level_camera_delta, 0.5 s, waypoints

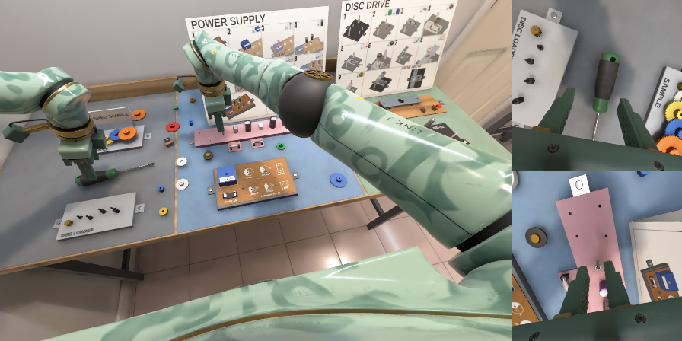R -111 446 452, 1 100 -1, -20 1 98, 21. L -421 426 283, -32 94 -11, -33 0 95, 55. Base. Head -12 58. Camera 504, 0 85 53, 100 0 0

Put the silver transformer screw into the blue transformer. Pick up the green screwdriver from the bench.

R500500500 L501536514500500500493 B500500500
